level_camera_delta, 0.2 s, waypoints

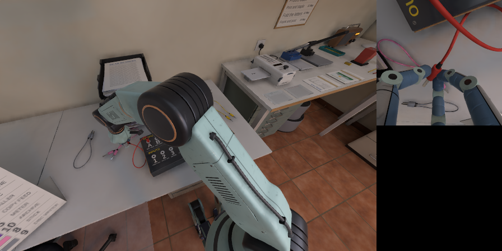R -330 573 333, -19 98 9, -39 1 -92, 6, tips 0 -22 146, 4 2 146, -7 2 148. Base. Camera 1394, 0 79 62, 100 0 0

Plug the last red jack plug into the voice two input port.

R541465489496486473505t500514493i482490486m522489484 B500500500
